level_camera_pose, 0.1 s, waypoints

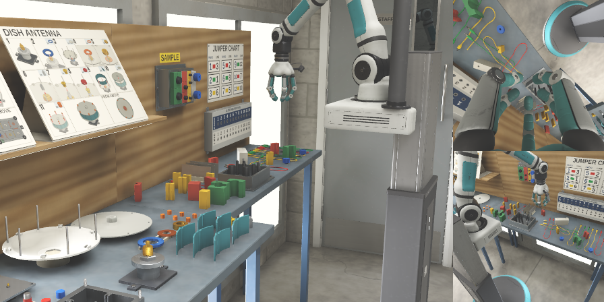R 226 224 2319, 0 100 0, -47 0 -88, 37, tips 0 -29 146, 24 -8 146, 15 21 146, -15 21 146, -24 -8 146. Base. Camera 540, 0 19 98, 100 0 0
R557556830500600500453500412037t500500500i500500500m500500500r500500500l500500500 B500500500

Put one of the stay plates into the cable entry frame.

R556556830500600500453500412025t500501500i500500501m500500501r500500501l500500501 B538509501
